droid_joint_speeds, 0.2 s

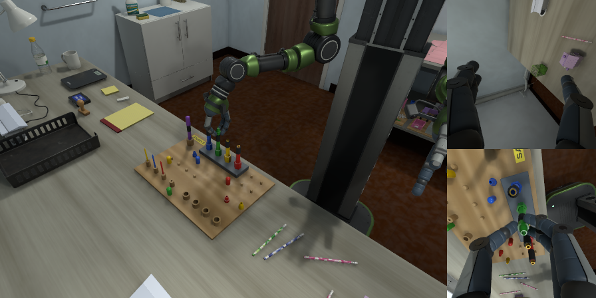R joints 31 -15 106 12 -54 161, 392 -387 145, -1 0 -100, -96 28 1, 8, tips 0 -13 145, 12 11 146, -12 13 147. L joints 0 -3 132 0 -110 0, 545 223 406, 86 0 -51, -51 0 -86, 126, tips 0 75 145, 12 -74 147, -12 -74 147. Torso joints 777. Base. Camera 1047 142 775, -60 -46 -65, -60 80 -1

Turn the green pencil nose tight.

[0.24, 0.07, -0.06, 0.94, -0.38, -1.56, 0.91, 0.000, -0.019, 0.004, 0.000, 0.016, 0.003, 0.000, 0.017, 0.003, 0.00, 0.00, 0.00, 0.00, 0.00, 0.00, 0.00, 0.000, 0.000, 0.000, 0.000, 0.000, 0.000, 0.000, 0.000, 0.000, 0.000, 0.000, 0.000, 0.00]
